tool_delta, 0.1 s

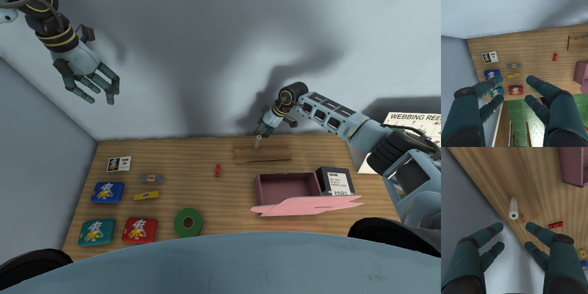R 175 617 442, -24 97 11, -43 0 -90, 34, tips 19 -25 131, 19 25 131, -19 25 131, -19 -25 131. L -312 341 355, 0 100 0, 100 0 -8, 36, tips 18 26 131, 19 -26 131, -19 -26 131, -19 26 131. Base. Camera 1603, 0 87 50, 100 0 0

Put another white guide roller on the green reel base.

R500500510500500500499t500500500i500500500m500500500r500500500 L501500501500500500501t500500500i500500500m500499500r500501500 B500500500
